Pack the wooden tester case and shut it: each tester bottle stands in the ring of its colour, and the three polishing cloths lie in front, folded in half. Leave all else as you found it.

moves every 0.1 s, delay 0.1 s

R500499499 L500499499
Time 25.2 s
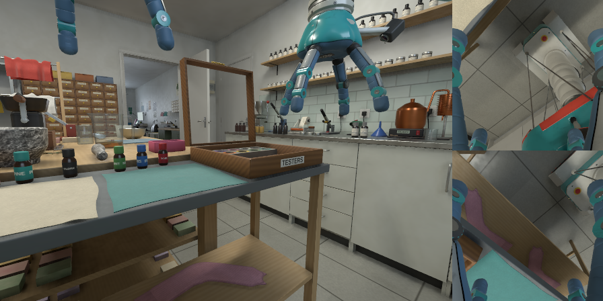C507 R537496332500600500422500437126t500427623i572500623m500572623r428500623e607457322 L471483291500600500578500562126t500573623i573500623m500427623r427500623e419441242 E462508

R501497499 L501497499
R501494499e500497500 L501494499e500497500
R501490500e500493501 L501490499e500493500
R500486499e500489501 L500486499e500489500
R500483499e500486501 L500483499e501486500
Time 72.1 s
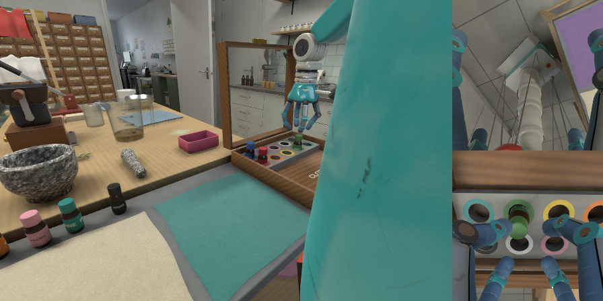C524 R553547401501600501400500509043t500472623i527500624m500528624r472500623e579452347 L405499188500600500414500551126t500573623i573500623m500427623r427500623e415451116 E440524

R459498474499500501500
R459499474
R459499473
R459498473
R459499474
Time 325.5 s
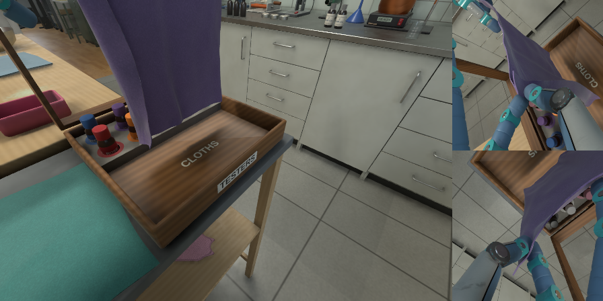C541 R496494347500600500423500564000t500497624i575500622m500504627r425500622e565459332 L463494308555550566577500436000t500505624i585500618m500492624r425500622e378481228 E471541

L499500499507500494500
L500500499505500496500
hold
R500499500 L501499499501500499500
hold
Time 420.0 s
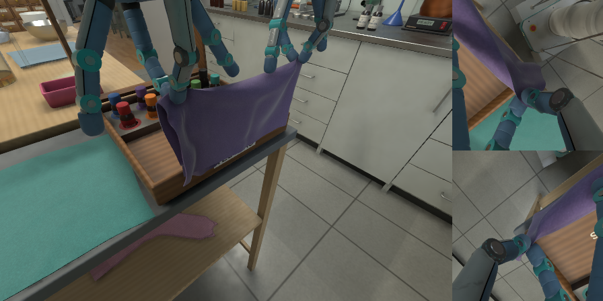C541 R526526330513598485428520567000t500495624i575500622m500507624r424500621e591467328 L488526295513598485572480433000t500502621i583500619m500492624r424500622e420470262 E471541

R500516500 L500517500
R497515503 L498515503
R495513506 L495512506
R492509510501499501500 L492508510
R490505512 L490505512
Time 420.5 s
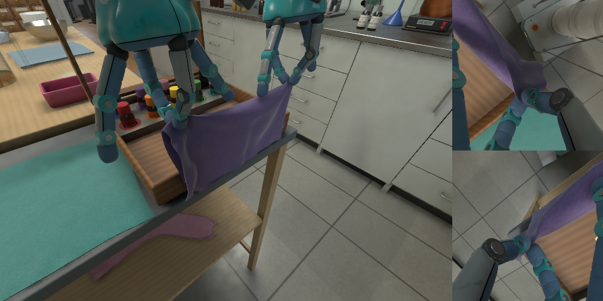C541 R525535332513598485428520567000t500495624i575500622m500507624r424500621e589472329 L486534297513598485572480433000t500502621i583500619m500492624r424500622e420475262 E471541

R489502512 L489503512
R489502512 L489503512501500501500
R489503513501500500500 L489503512
R489504512501500501500 L490504512501500501500
R489506511502500502500 L490506511501500501500
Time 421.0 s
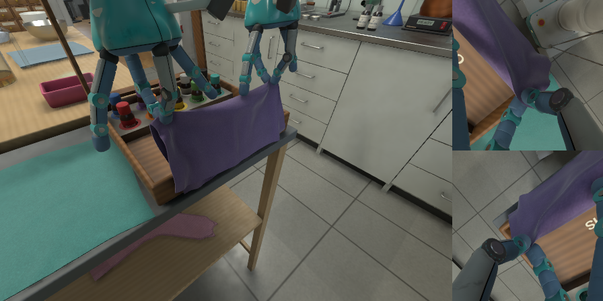C541 R519537339513598486428519566000t500495624i575500622m500507624r424500621e583475331 L480537305513598486572481433000t500502621i583500619m500492624r424500622e421477262 E471541

R490507511 L490507511502500501500
R491508510502500501500 L490508511502500502500
R491508510502500502500 L491508510502500502500
R491509510502500502500 L492509509
R492510510502500502500 L491510509502500502500
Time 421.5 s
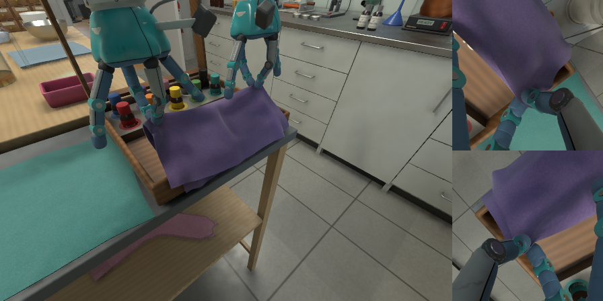C541 R513542345510599489427515567000t500495624i575500622m500507624r424500621e577478331 L474542311510599489572485433000t500502621i583500619m500492624r424500622e422478262 E471541

R492511508502500502500 L492511508502500502500
R493512507503500502500 L493512508502500502500
R493512507503500502500 L494513507502500502500
R494512507502500502500 L494512507503500502500
R494512507502500502500 L493512507503500502500
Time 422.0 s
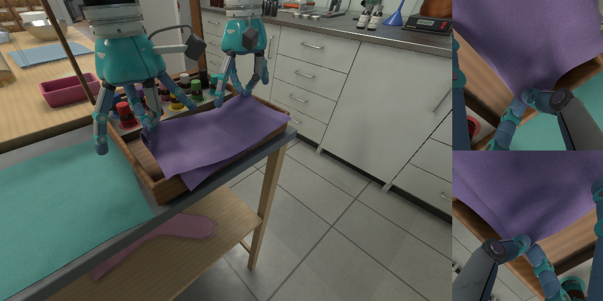C541 R509549350506600493427510567000t500495624i575500622m500507624r424500621e573482331 L470549316507599492573490432000t500502621i583500619m500492624r424500622e424481262 E471541

R493512507503500502500 L493512507503499502500
R492511508503500503500e493504500 L493511508503500503500
R491509509503500503500 L492509509503500503500
R491506511503500502500 L491506510503500502500
R490504511503500502500 L490504511503500502500
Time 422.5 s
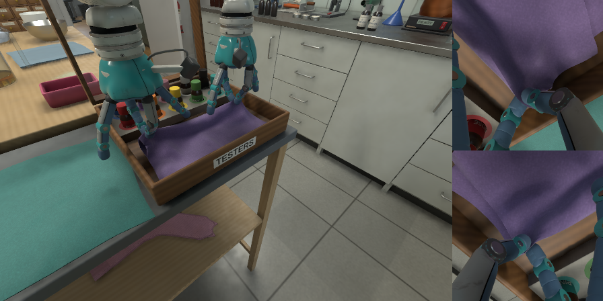C541 R504556355502600497427503568000t500495624i575500622m500507624r424500621e569485331 L465556321502600497574497432000t500502621i583500619m500492624r424500622e426484262 E471541

R491502509503500502500 L492502509502500502500
R495500506 L495501506
R498499502501500501500 L497500503501500501500
L499499500
hold
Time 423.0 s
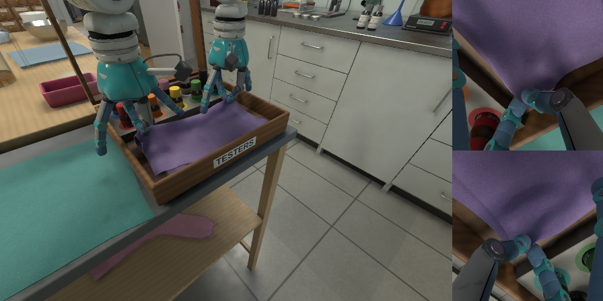C541 R501557359500600501427500568000t500495624i575500622m500507624r424500621e566487331 L462557325500600500573500432000t500502621i583500619m500492624r424500622e429485262 E471541

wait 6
Rt500525481i502500499m500467471r498500500 Lt500482485i503500498m500532472r498500499
Rt500513490i510500495m500480485r490500495 Lt500493494i504500497m500519486r491500495
Rt500498497i516500490m500499496r488500493 Lt500506500i509500494m500501496r486500492
Rt500492499m500506499r486500491 Lt500511502m500494499r484500490
Rt500492500i511500492m500508500r488500491 Lt500512503i508500494r486500491
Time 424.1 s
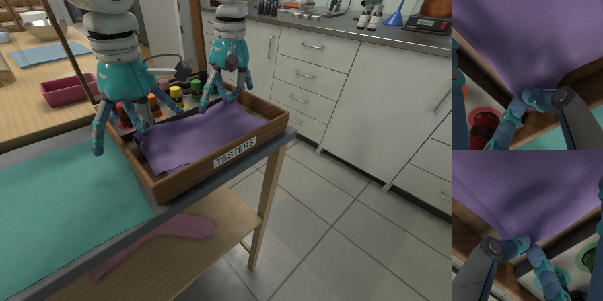C541 R501557359500600501427500568000t500494623i583500618m500507623r417500618e566487331 L462557325500600500573500432000t500503621i585500618m500492624r417500618e428485262 E471541

Rt500493501i508500494m500508501r491500493 Li505500496m500494501r492500494
Rt500498501m500504501 Lt500502501m500497501
Ri503500497m500501500 Li503500497r499500499
Rt500501500m500499500r498500499
Li504500497r498500498
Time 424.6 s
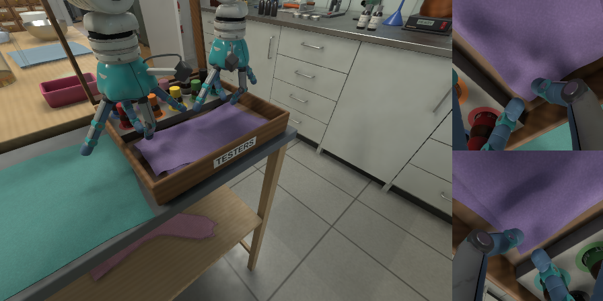C541 R501557359500600501427499568015t500486624i595500609m500514623r405500609e566487331 L462557325500600500573500432014t500514624i591500613m500486623r405500610e428485262 E471541

hold
Li503500497
Li503500497
R501496499t500497500m500504500 L501496499t500503500i503500497m500497500
R501492498 L501492499i502500498
R501485498t500497500 L501485498i502500498
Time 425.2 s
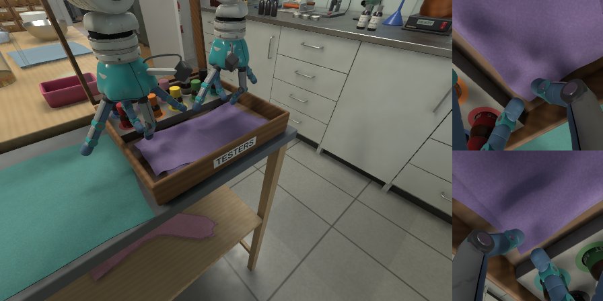C541 R501556359500600501427499568016t500485623i596500608m500514623r404500608e566486331 L462556325500600500573500432016t500515624i591500613m500485623r405500610e428485263 E471541

R502479497 L501479497
R504474495 L503474494i503500497
R506473491 L506473491
R507472488 L507472488
R508473487 L508473486
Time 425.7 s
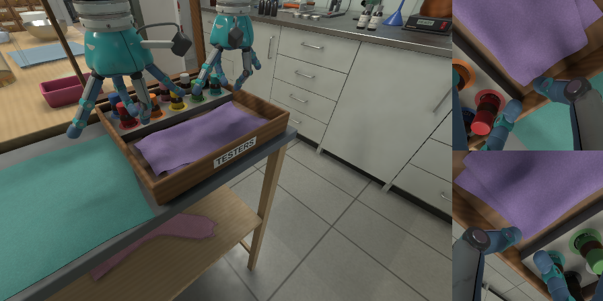C541 R502546357500600501427499568021t500483623i596500608m500517623r404500608e570481332 L463546323500600500573500432020t500516624i590500614m500483623r405500610e424478263 E471541

R508474487 L508474486
R509476487 L507476487
R507480489e508486500 L506480489
R505485492e504490500 L505486491
R503491495 L503491495
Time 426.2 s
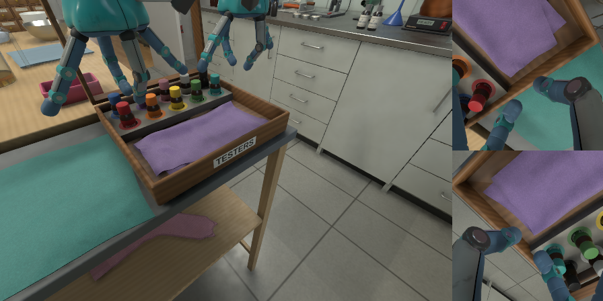C541 R506533351499600501427499568021t500483623i596500608m500517623r404500608e577474332 L467533316500600500573500432020t500516624i590500614m500483623r405500610e419470262 E471541

R501496497499500500500 L501495498
hold
hold
hold
R499498494t500496500m500504500 L499498494t500504500m500496500
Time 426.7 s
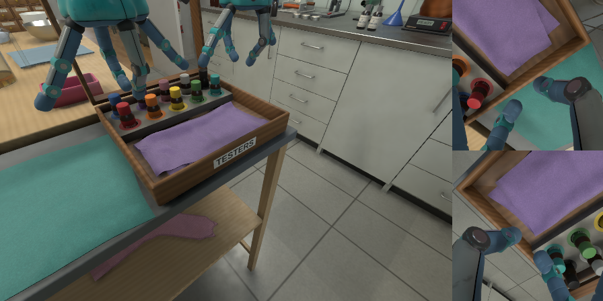C541 R507532349500600500427500568021t500483623i596500608m500517623r404500608e577473332 L468532315500600500573500432020t500516624i590500614m500483623r405500610e419470262 E471541

R496497488 L496498487
R492497479 L492498478
R490497471 L489497471
R489496466 L487496467
R487496465 L486497465
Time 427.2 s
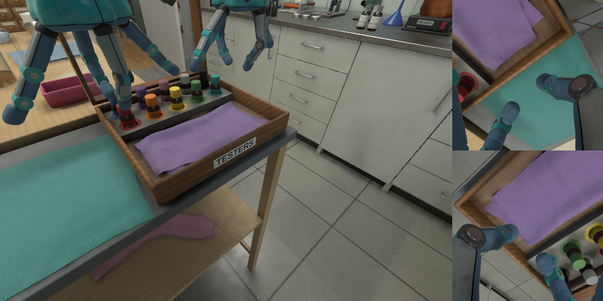C541 R504532341500600500427500568028t500479623i596500608m500521623r404500608e576473332 L464532306500600500573500432027t500520624i590500614m500480623r405500610e410468258 E471541

R484497465 L484497464
R482498466 L481498465
R479498468 L478498468
R477498469e472499501 L476498469
R475498470e470499500 L475498470
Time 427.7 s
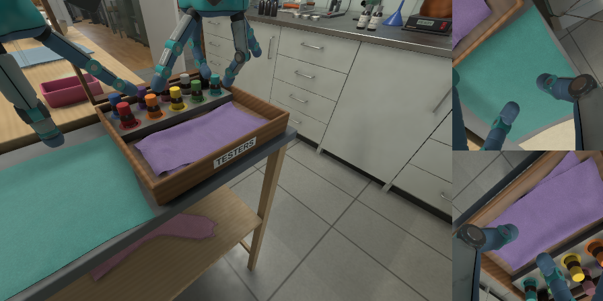C541 R495531323500600501427499568028t500479623i596500608m500521623r404500608e567475333 L455531288500600500573500432028t500520624i590500614m500480623r405500610e394466248 E471541

R474498471 L474499471
R476498474 L475498474
R479499477 L478499476
R484499482 L484499481
R490499487 L489499487
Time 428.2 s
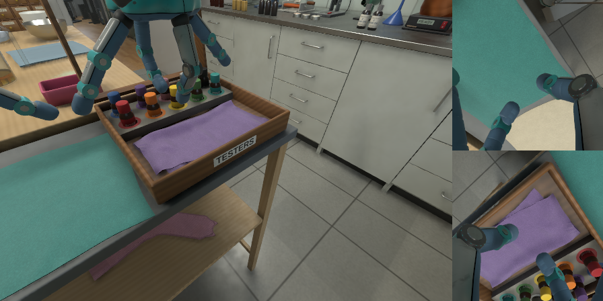C541 R481530309500600501427499568028t500479623i596500608m500521623r404500608e550474331 L441530273500600500573500432028t500520624i590500614m500480623r405500610e381465234 E471541

R495499494 L495499494
R499499498
hold
hold
R501499501501500498500 L498499499
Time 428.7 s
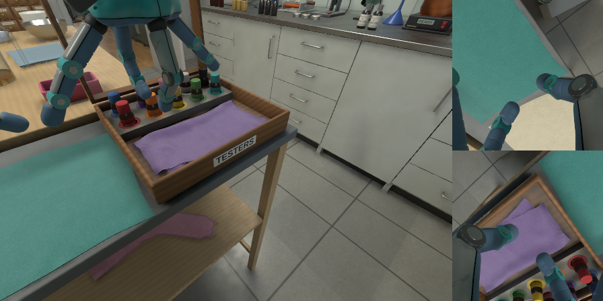C541 R478530306500600501427499568028t500479623i596500608m500521623r404500608e546475330 L438530270500600500573500432028t500520624i590500614m500480623r405500610e378464230 E471541

R503500504503501496500 L495499500
R504501507506501494500 L491501501
R505502509509501492500 L488502501
R506503511510502490500 L485502501
R507503512511502489500 L484502501
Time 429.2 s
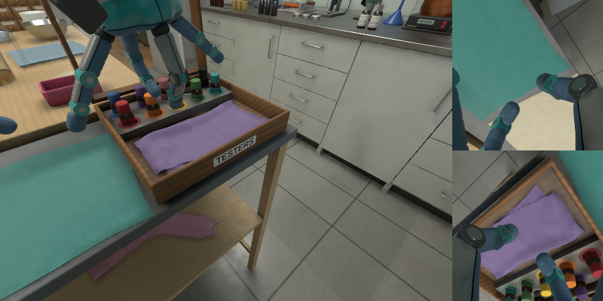C541 R480531310510599511428500569028t500479623i596500608m500521623r404500608e543473330 L434531271500600500573500432028t500520624i590500614m500480623r405500610e377465228 E471541

R508504513511502488500 L484503501
R507504512511502489500 L484503501
R506506511511502489500e482492493 L484503501
R506508511511502489500e478487491 L484502501
R505510510511502489500e478488490 L484502501
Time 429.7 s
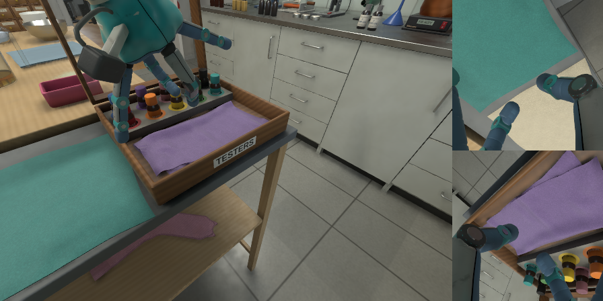C541 R485535318534589531431500573028t500479623i596500608m500521623r404500608e532469326 L424534272500600500573500432028t500520624i590500614m500480623r405500610e373466221 E471541

R504513507510502489500e475492488 L484503501
R503514506510502490500e475494487 L484502502
R501514505508502492500e479499487 L485503501
R501513503505501496500e485505491 L486502501
R501513502 L487502501
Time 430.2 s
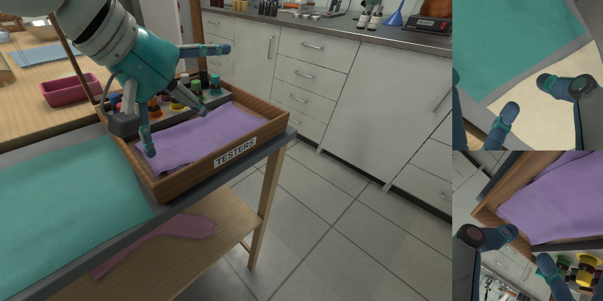C541 R486542321548577543434500575028t500479623i596500608m500521623r404500608e522467320 L416536273500600500573500432028t500520624i590500614m500479623r405500610e371466218 E471541

R501510502500500500500 L490501501
R501505501 L493500500
R500502500
hold
hold
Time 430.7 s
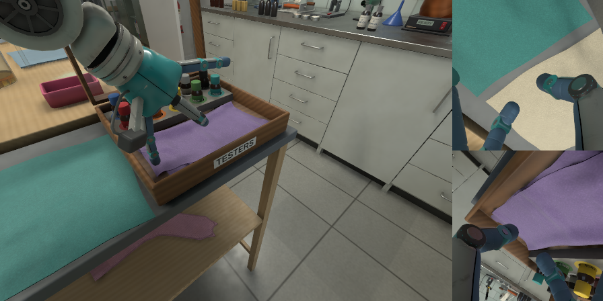C541 R486546322548576543434500575028t500479623i596500608m500521623r404500608e520470319 L411537273500600500574500432028t500520624i590500614m500480623r405500610e370467215 E471541

R501498499
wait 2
R500500500
R500502501
R500504501
R501504500
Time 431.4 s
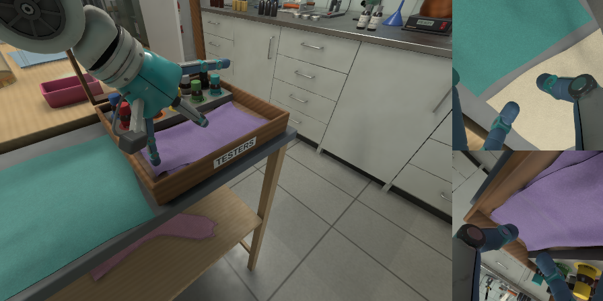C541 R486547323548576543434500575028t500479623i596500608m500521623r404500608e520470319 L412537273500600500573500432028t500520624i590500614m500479623r405500610e370467215 E471541

R501504499
R500503499
R500502499
R500501499
R501501499
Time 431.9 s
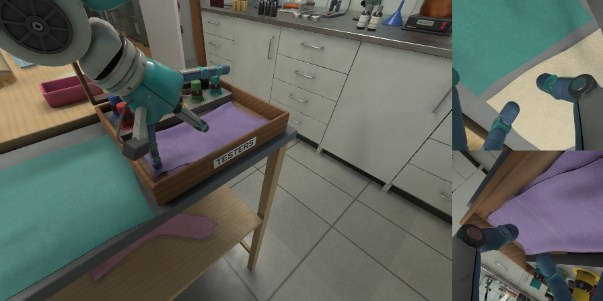C541 R486549323548576543434500575028t500479623i596500608m500521623r404500608e520472319 L412537273500600500573500432028t500520624i590500614m500480623r405500610e370467215 E471541

R501501499
R500501499
R500501500
R500501500
R501501499
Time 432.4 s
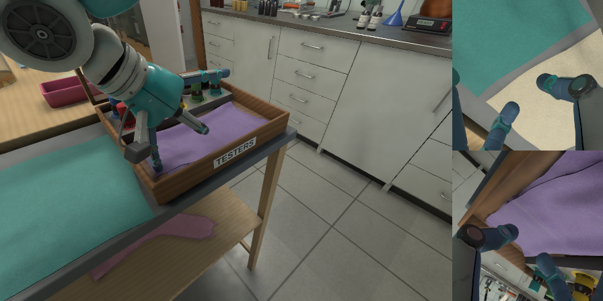C541 R486551323548576543434500575028t500479623i596500608m500521623r404500608e520473319 L412537273500600500573500432028t500520624i590500614m500479623r405500610e370467215 E471541

R501499499
Ri500500501
hold
hold
hold
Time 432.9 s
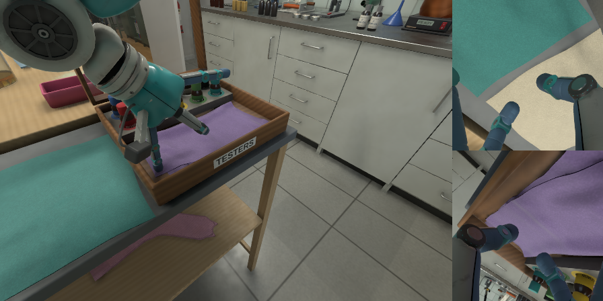C541 R486551323548577543434500575028t500479623i596500609m500521623r404500608e520473319 L412537273500600500573500432028t500520624i590500614m500479623r405500610e370467215 E471541

Ri501500500
hold
R502499498
R503499498i501500499
R504499497i502500498
R505499496
R506499496
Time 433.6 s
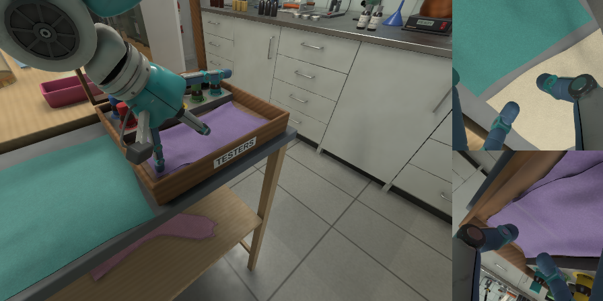C541 R487551322548577543434499575028t500479623i596500609m500521623r404500608e521473319 L412537273500600500573500432028t500520624i590500614m500479623r405500610e370467215 E471541

R506499497i502500497
R506499497
R506499496i503500497
R506499496i504500496
R505499497
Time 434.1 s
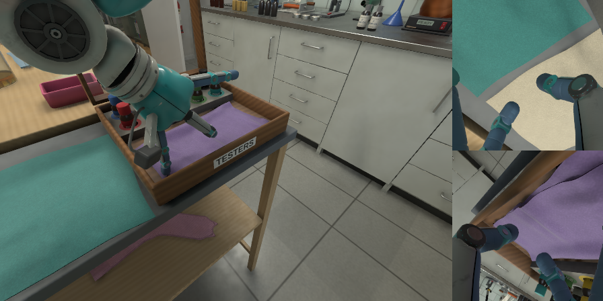C541 R490551321548577543434499575028t500479623i595500609m500521623r404500608e522473320 L412537273500600500573500432028t500520624i590500614m500479623r405500610e370467215 E471541

R504499497
R504499497
Ri502500497
Ri502500497
Ri501500498
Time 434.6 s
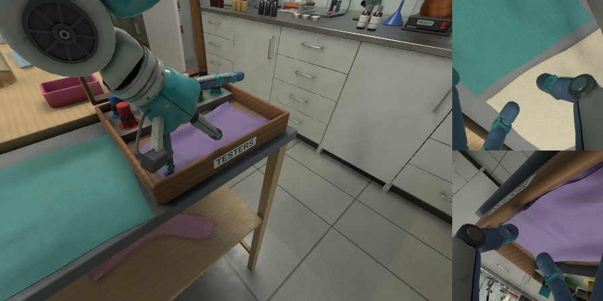C541 R491551320548577543434499575028t500479623i597500608m500521623r404500608e523472321 L412537273500600500573500432028t500520624i590500614m500479623r405500610e370467215 E471541

Ri501500497
Ri501500497
Ri501500496
R500496500i502500495
R500492500i503500494
R501487499i502500497
R501483499500500500500i501500499
R500480499498500501500
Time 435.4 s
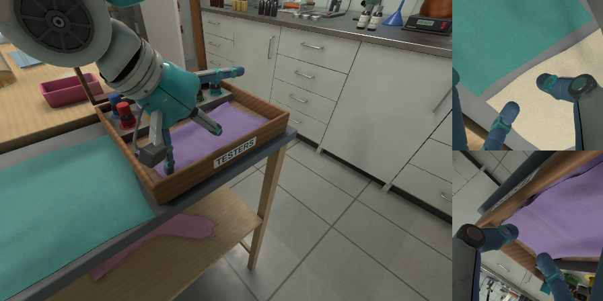C541 R491548320548576543434500575028t500479623i596500608m500521623r404500608e524471321 L412537273500600500573500432028t500520624i590500614m500480623r405500610e370467215 E471541

R500479499496499504500i501500499
R498479498493498508500i501500499
R496480496490498510500i502500498
R493483492489498511500
R489487489489498512500
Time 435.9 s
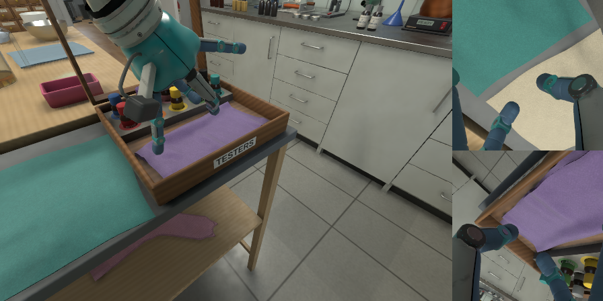C541 R490538319539585535432500573028t500479623i595500610m500521623r404500608e531463325 L412537273500600500573500432028t500520624i590500614m500480623r405500610e370467215 E471541

R488490488488498512500
R488491487488498511500e514497505
R487492487489498512500
R486492487489498512500
R488492488489498511500
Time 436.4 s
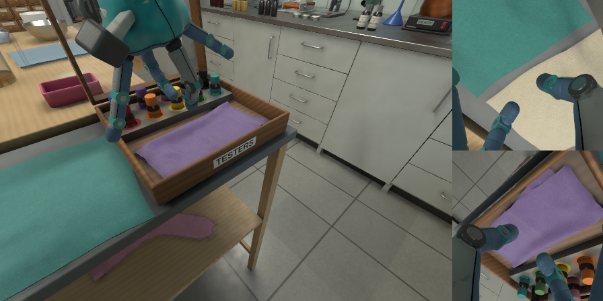C541 R483533312517597517429501570028t500479623i595500610m500521623r404500608e539462328 L412537273500600500573500432028t500520624i590500614m500480623r405500610e370467215 E471541

R490493490490498510500
R492495492492499508500
R495497494495499505500
R498497497
hold
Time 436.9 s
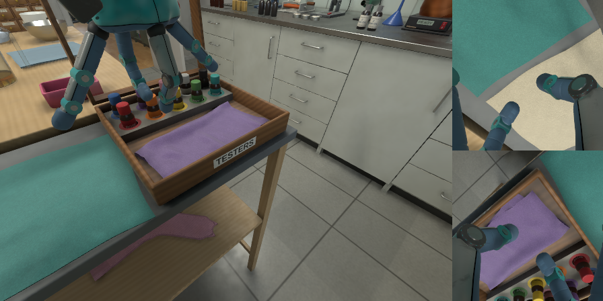C541 R477531307501600501426500568028t500479623i595500610m500521623r404500608e544464330 L412537273500600500573500432028t500520624i590500614m500479623r405500610e370467215 E471541

R500499499500500500500
R500499499
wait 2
E508500
E532500
E565500
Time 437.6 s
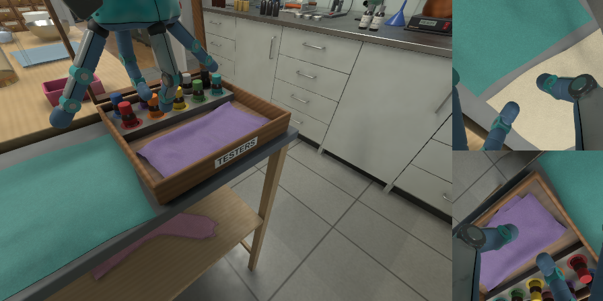C541 R479531307501600501428500569028t500479623i595500610m500521623r404500608e546464329 L412537275500600500572500431028t500520624i590500614m500479623r405500610e370467218 E472541

E596500
E615500
E616500
E600500
E568500
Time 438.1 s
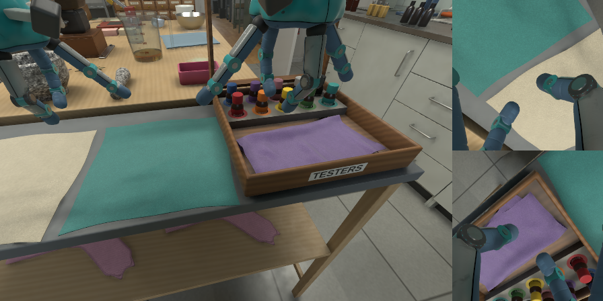C541 R521531307501600500472500596028t500479623i595500610m500521623r404500608e590464292 L447537312500600500528500404028t500520624i590500614m500479623r405500610e382467284 E502541

hold
hold
hold
hold
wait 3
B500500504
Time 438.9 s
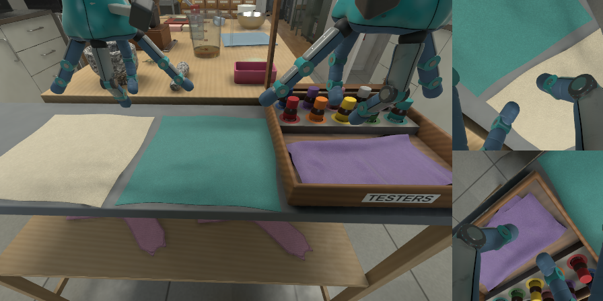C541 R534531302501600500489500599028t500479623i595500610m500521623r404500608e600464275 L463537320500600500511500401028t500520624i590500614m500479623r405500610e394467304 E513541

B500500514
B500500529
B500501542
R498498499 L498499499 B500502552
L499499500 B500504560
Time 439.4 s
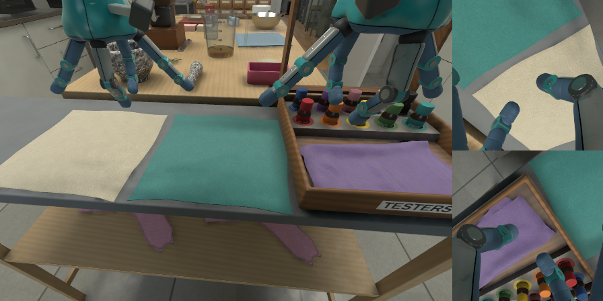C541 R534531302501600500489500599028t500479623i595500610m500521623r404500608e600464276 L463537320500600500511500401028t500520624i590500614m500479623r405500610e394467304 E513541

L499499500 B500505568
B500508572
B500510573
B500513572
B501515568
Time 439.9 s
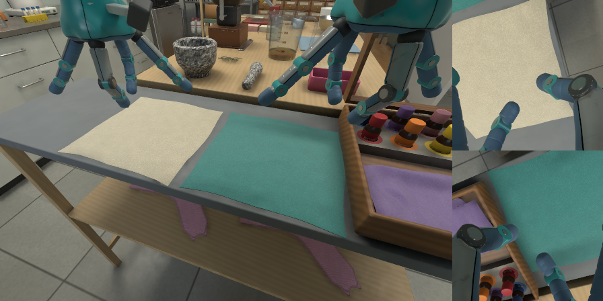C541 R534531302501600500489500599028t500479623i595500610m500521623r404500608e600464276 L463537320500600500510500401028t500520624i590500614m500479623r405500610e393467304 E513541

R499499500 B501518563
L500499500 B501520554
B501523547
B502524539
B503526529
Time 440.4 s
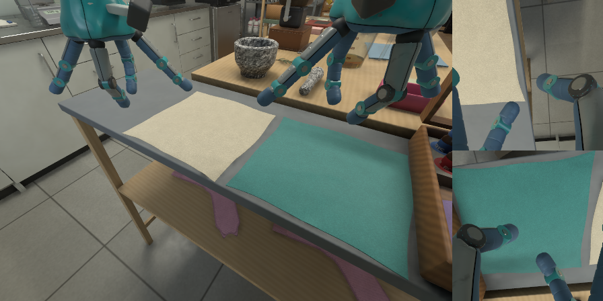C541 R534531302501600500489500599028t500479623i595500610m500521623r404500608e600464276 L463537320500600500511500401028t500520624i590500614m500479623r405500610e393467304 E513541

R500499500 L500499500 B504527513
hold
R502499498 L501498499
hold
hold
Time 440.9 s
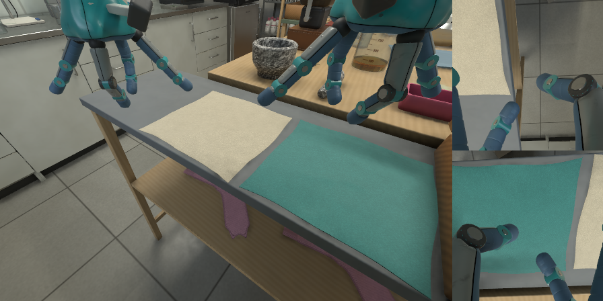C541 R534531302501600500489500599028t500479623i595500610m500521623r404500608e600464275 L463537320500600500511500401028t500520624i590500614m500479623r405500610e393467304 E513541

hold
hold
hold
hold
hold
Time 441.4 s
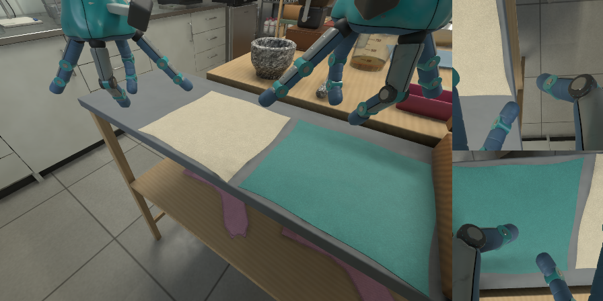C541 R534531302501600500489500599028t500479623i595500610m500521623r404500608e600464276 L463537320500600500510500401028t500520624i590500614m500479623r405500610e393467304 E513541

R498501504500502500500 L501501505500502500500 B500500500
R494502508500505500500 L503503511500506500500
R488504513500509500500 L503505518500509500500
R487507521500513500500 L507507526500513500500
R486511527500516500500 L510511534500515500500
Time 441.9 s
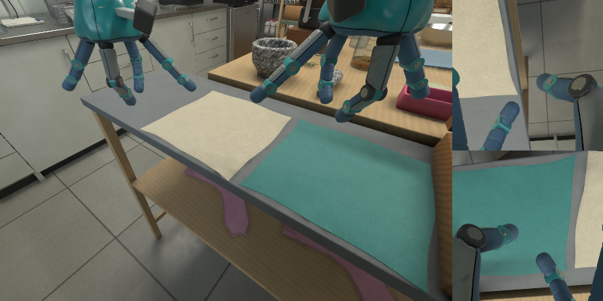C541 R532532306501600500497500600028t500479623i595500610m500521623r404500608e597466278 L464538325500600500503500400028t500520624i590500614m500479623r405500610e396468306 E513541

R485511527500517500500 L510511535500516500500
R483509525501517500500 L507510533500517500500
R481509526501516500500 L506510533501517500500
R483514527501516501500 L508511535501516500500
R486518525500516501500 L509511535500516500500
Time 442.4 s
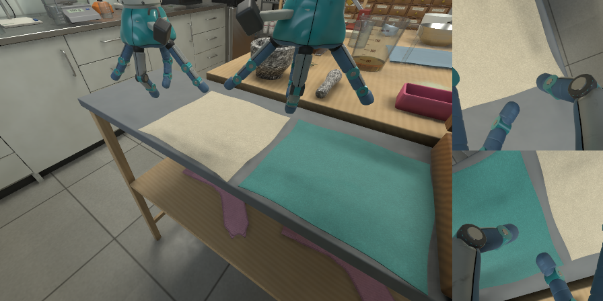C541 R522539322501600500530500595028t500479623i595500610m500521623r404500608e579473283 L469545346500600500470500405028t500520624i590500614m500479623r405500610e409475310 E513541

R489520519500516500500 L508509532500516500500
R491521513501514500500 L506508529501514500500
R494517508501510500500 L505506522501511500500
R497512505501507500500 L504503515501507500500
L502500507501504500500
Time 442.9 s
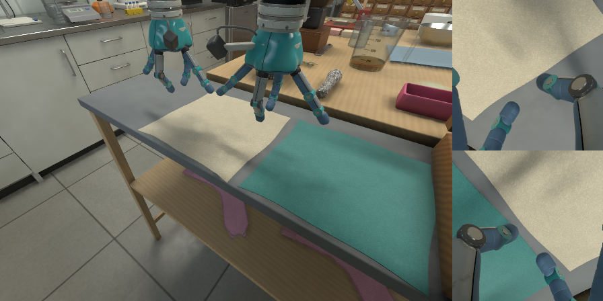C541 R518549330500600500552500586028t500479623i595500610m500521623r404500608e570480283 L472550360500600499448499414028t500520624i590500614m500479623r405500610e421479312 E513541

hold
R500498499500500500500
hold
hold
R500511499 L500511498
